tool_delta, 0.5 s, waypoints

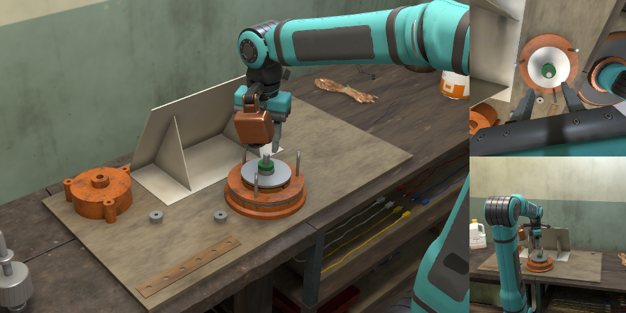R 59 682 1113, 0 100 -1, 94 0 -33, 52. Camera 841, 0 54 84, 100 0 0

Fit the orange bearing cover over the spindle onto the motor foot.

R384377472500500500500
